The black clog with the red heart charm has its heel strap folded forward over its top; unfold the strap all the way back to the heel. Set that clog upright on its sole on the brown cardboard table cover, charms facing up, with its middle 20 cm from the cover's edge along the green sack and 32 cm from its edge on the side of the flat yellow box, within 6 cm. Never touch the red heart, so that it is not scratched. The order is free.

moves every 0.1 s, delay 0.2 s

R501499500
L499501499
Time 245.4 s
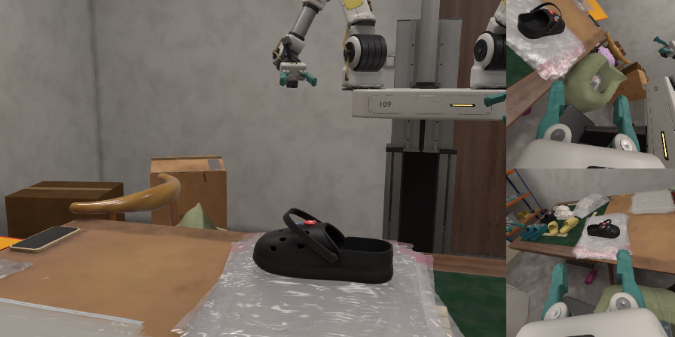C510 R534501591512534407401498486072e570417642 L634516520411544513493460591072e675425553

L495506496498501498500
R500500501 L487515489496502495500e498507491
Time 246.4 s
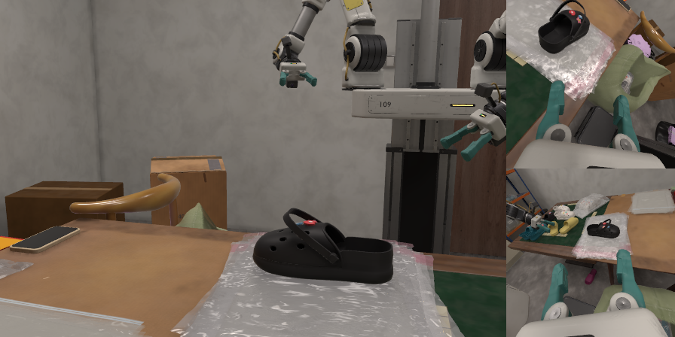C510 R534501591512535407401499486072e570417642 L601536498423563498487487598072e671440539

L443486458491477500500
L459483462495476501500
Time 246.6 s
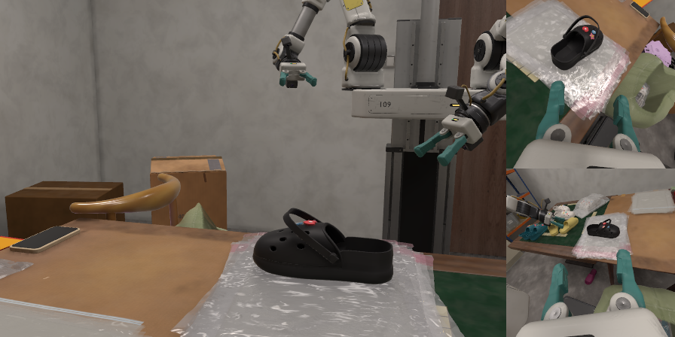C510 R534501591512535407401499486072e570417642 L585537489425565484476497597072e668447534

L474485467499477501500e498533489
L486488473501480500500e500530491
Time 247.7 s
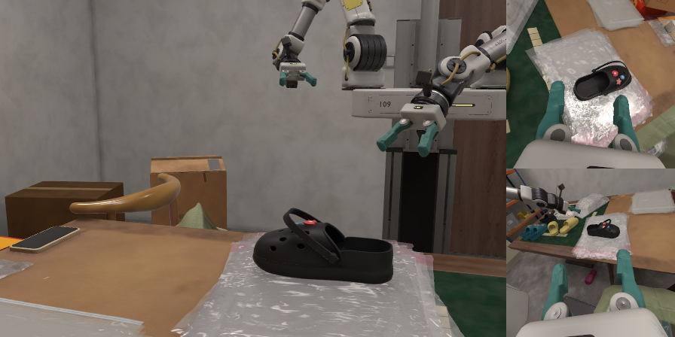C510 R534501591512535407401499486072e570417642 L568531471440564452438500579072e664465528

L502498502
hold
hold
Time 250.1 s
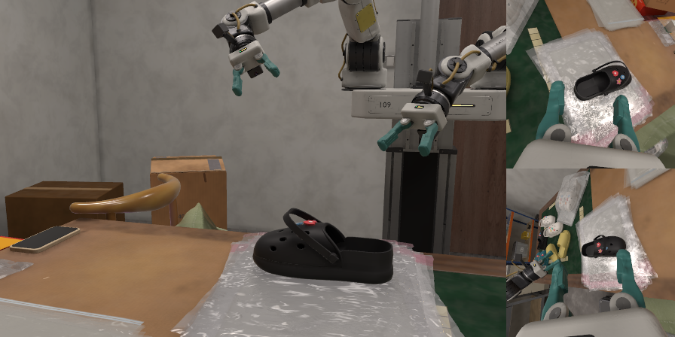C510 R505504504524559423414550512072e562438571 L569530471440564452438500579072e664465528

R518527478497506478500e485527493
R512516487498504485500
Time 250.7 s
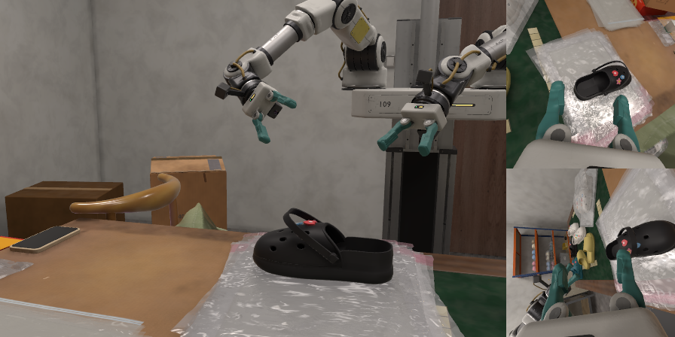C510 R515520490538543418443580515072e553454565 L569530471440564452438500579072e664465528

hold
hold
hold
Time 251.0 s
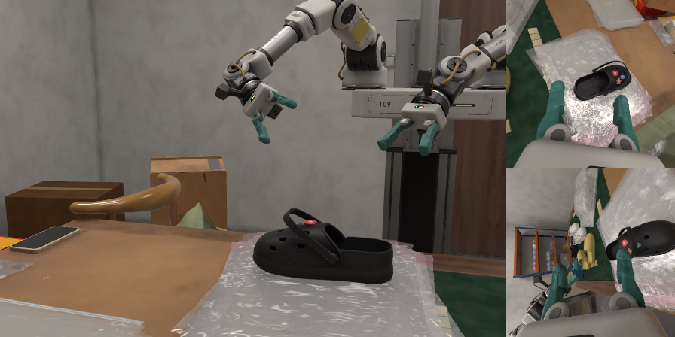C510 R515520490538542418443581515072e553455565 L569530471440564452438500579072e664465528

R502497501
hold
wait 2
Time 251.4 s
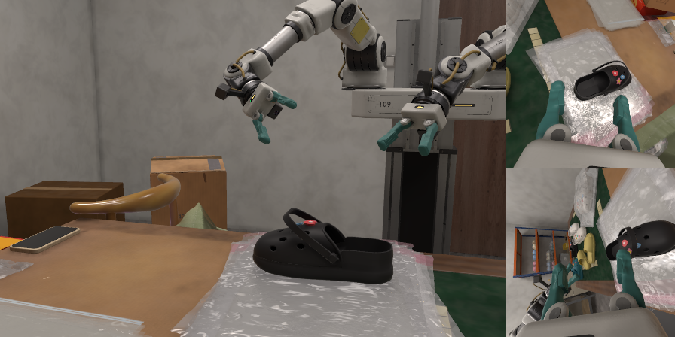C510 R515520490538542418443581515072e553454565 L569530471440564452438500579072e664465528

R502500501 L501500501
R502505501e500507500 L501505502e499508500
R501512501e500514500 L501512502e499515500
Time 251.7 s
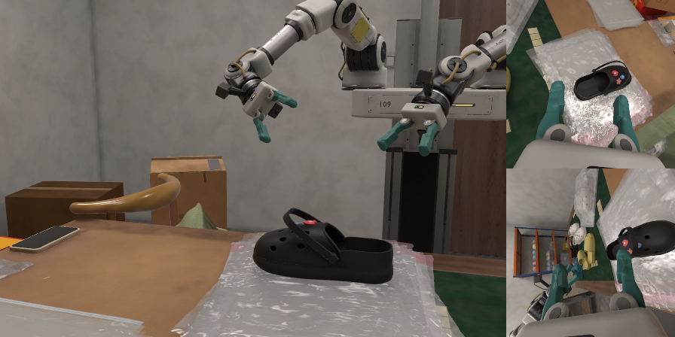C510 R515520490538542418443581515072e553454565 L569530471440564452438500579072e664465528

R501519501e499521500 L501520501e499521500
R501524501e499525499 L501525501e498525499
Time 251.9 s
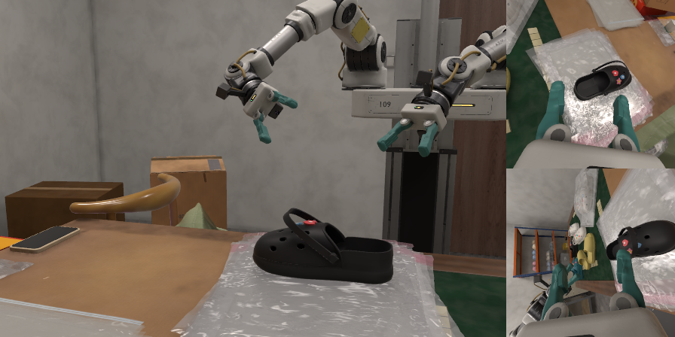C510 R515520490538542418443581515072e553455565 L569531471440564452438500579072e664466528

R501524501e499525499 L501524501e499524500
R501521501e499523500 L502521501e499522500
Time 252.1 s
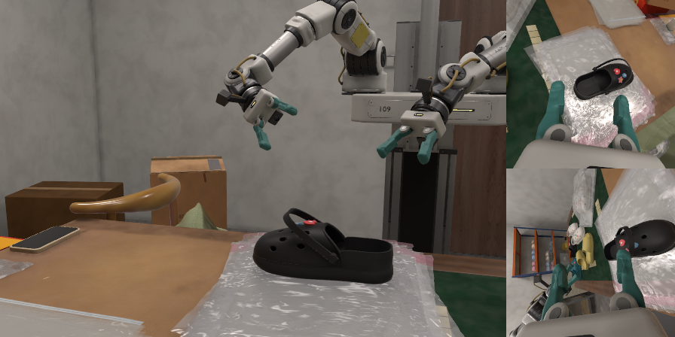C510 R515524490538543418443581515072e553459565 L569535471440564452438500579072e664470528

R501519501e500522500 L502519501e499521500
R501519502e500522500 L501520502e499522500
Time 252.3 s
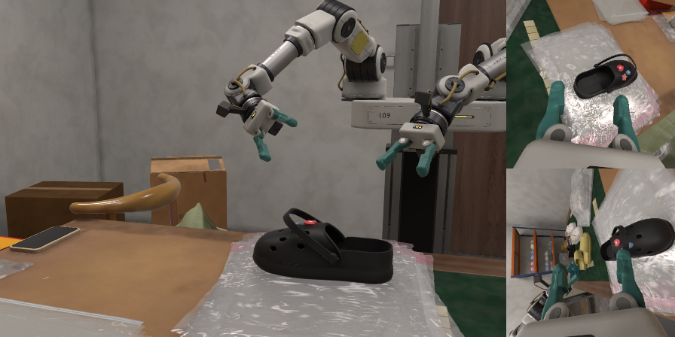C510 R515530490538543418443581515072e553464565 L568541471440564453438500579072e664475528

R501520501e500522499 L501520501e499522500
R501518501e500521500 L501519501e499520500
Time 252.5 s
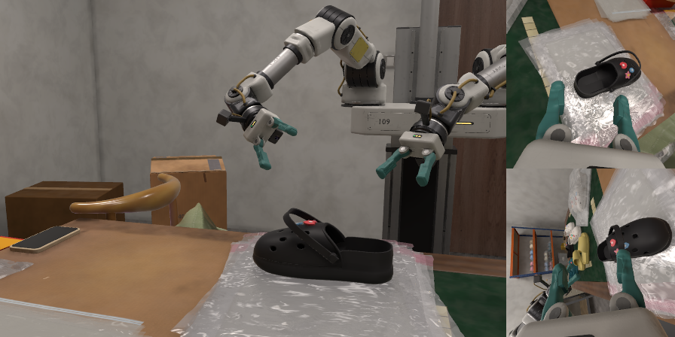C510 R515534490538542418443581515072e553468565 L569545471440564452438501579072e664479528

R501519501e500522500 L501519501e499521500
R501520501e500523500 L501520502e499522500
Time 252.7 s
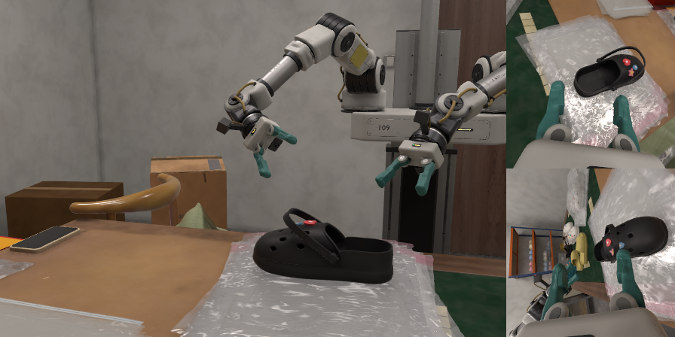C510 R515539490538542418443581515072e553472565 L569549471440564452438500579072e664483528

R501519501e500522500 L501519501e499522500
R501518500e500522500 L501519501e499521500
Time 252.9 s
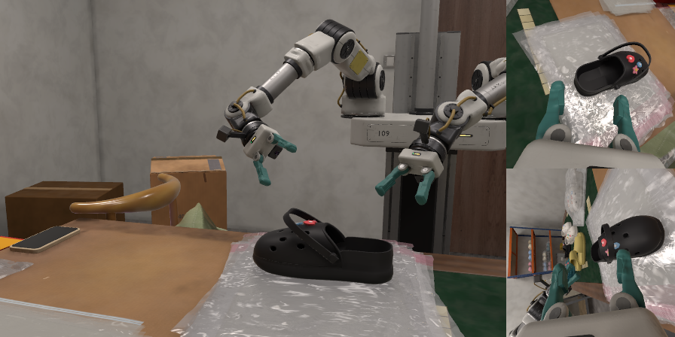C510 R515543490538542418443581515072e553476565 L569553471440564452438500579072e664487528

R501516501e501520500 L501517501e500520500
R501511501e501516500 L501512501e500516501
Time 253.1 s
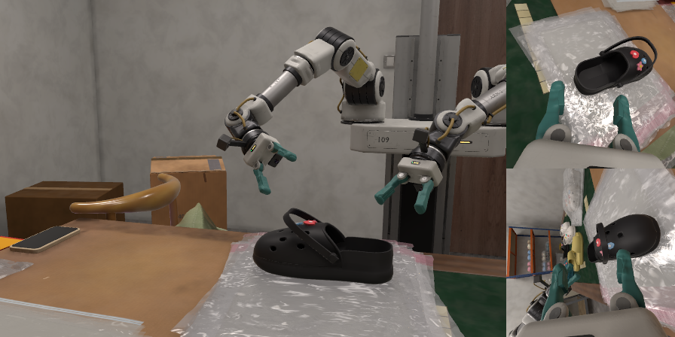C510 R515547490538542418443581515072e553481565 L569558471440564452438500579072e664492528

R501504501e501508501
hold
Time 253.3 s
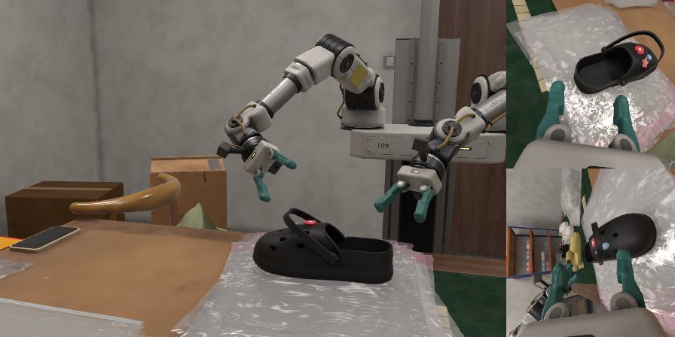C510 R515551490538543418443581515072e553485565 L568562471440564452438500579072e664496528

hold
hold
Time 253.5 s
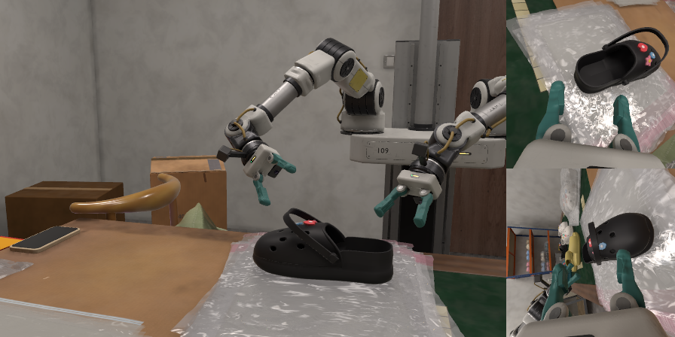C510 R515552490538542418443581515072e553486565 L568563471440564452438500579072e664498528

hold
R501500500500500500460
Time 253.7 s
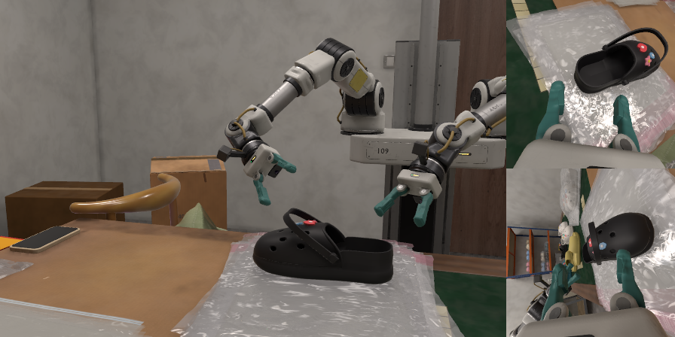C510 R515552490538542418443581515072e553486566 L569563471440564452438500579072e664498528

R501500500500500501460
R501500500500500501460
hold
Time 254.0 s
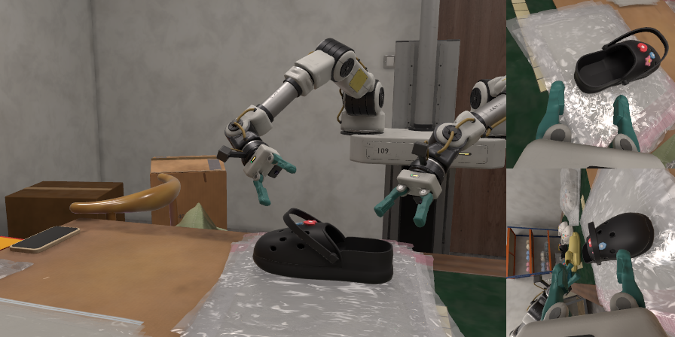C510 R515552490538543418443581515072e553486565 L568563471440564452438500579072e664498528

hold
R501498501500500500470
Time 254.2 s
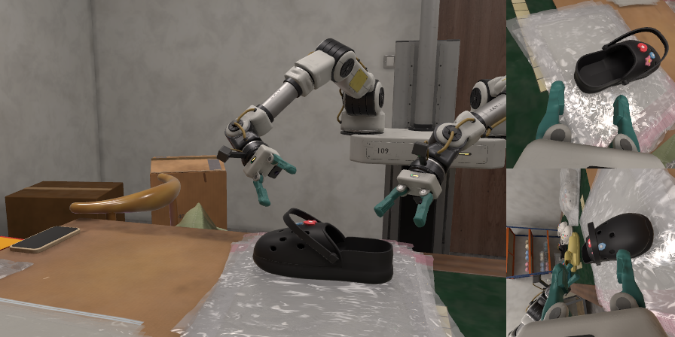C510 R515552490538543418442580515072e553487565 L568563471440564452438500579072e664498528

hold
hold
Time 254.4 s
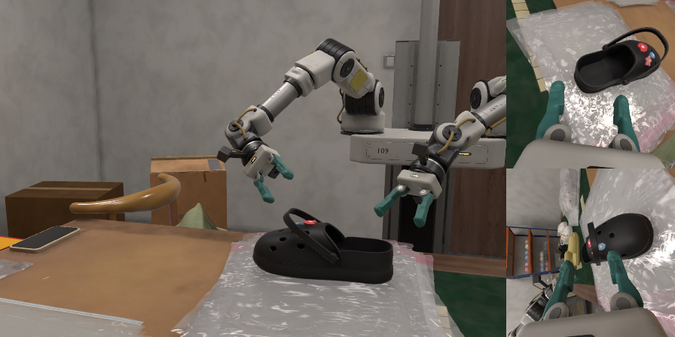C510 R515552490538543418442580515048e553487565 L569563471440564452438500579072e664498528

hold
hold
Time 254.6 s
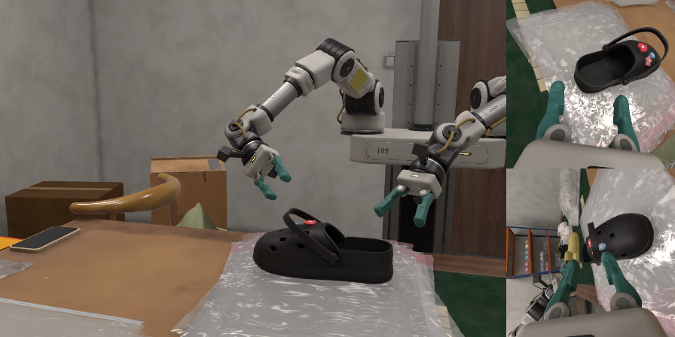C510 R515552490538543418442580515032e553486565 L568563471440564452438500579072e664498528

hold
hold
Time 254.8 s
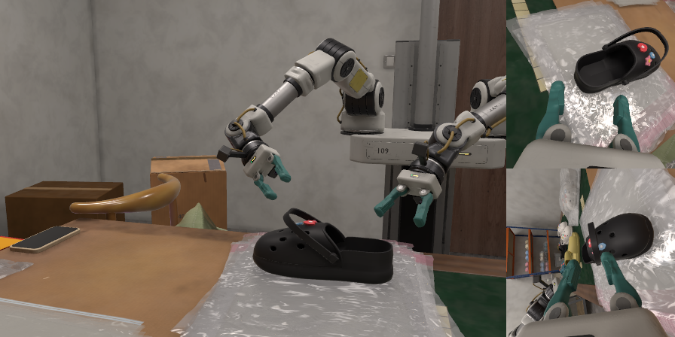C510 R515552490538543418442580515031e553486565 L569563471440564452438500579072e664498528

R504503496500501500500
R506507491
R510512484
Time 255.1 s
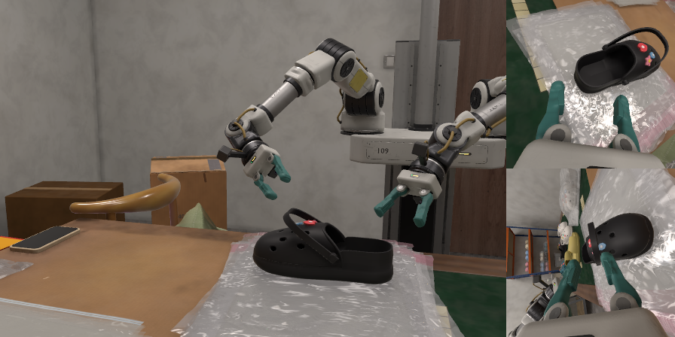C510 R515552490538543418442580515030e553486565 L569563471440564452438500579072e664498528

R511514479
R512515478500501500500
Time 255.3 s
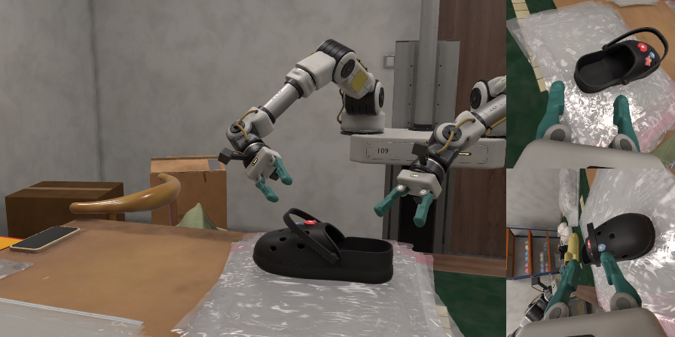C510 R516554488537543418443580516030e553488565 L569563471440564452438500579072e664498528

R510512480
R509509484
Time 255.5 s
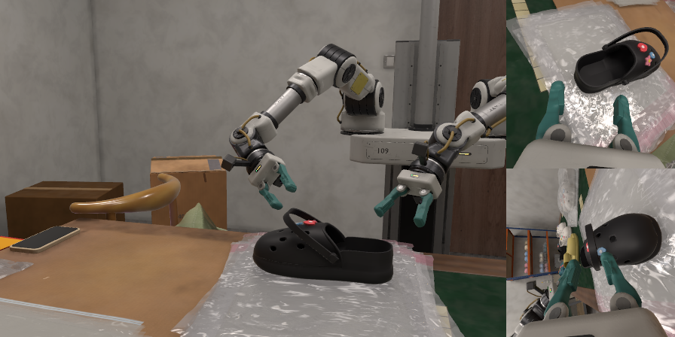C510 R517556485537543418442580516030e554491563 L569563471440564452438500579072e664498528

R506506488
R504503494
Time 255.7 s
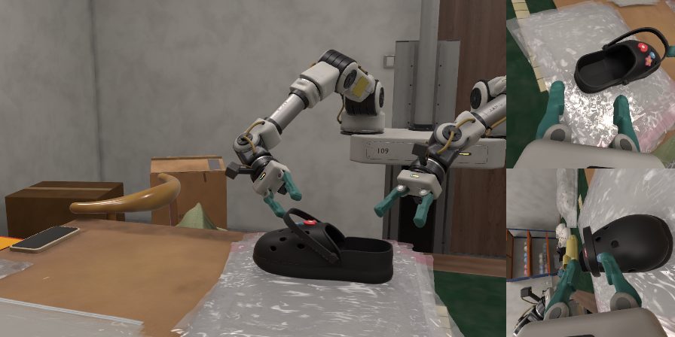C510 R520560479537543418443580516030e554494562 L569563471440564452438500579072e664498528

hold
hold
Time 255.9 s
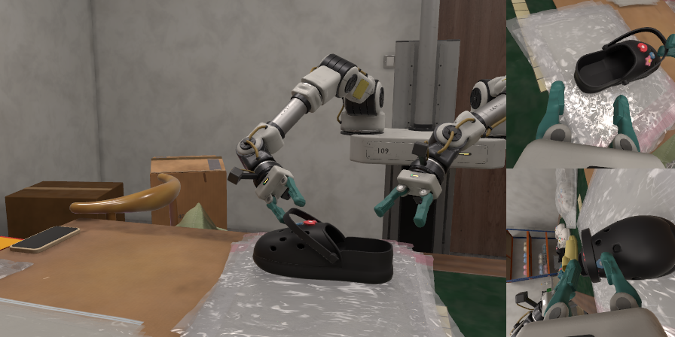C510 R521562477537543418443580516030e554497561 L569563471440564452438500579072e664498528

R501498501500500500470
hold
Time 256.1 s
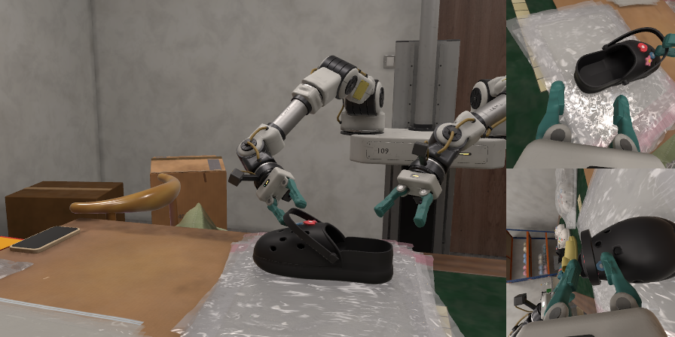C510 R521562476537543417443580516030e554497561 L569563471440564452438500579072e664498528

hold
hold
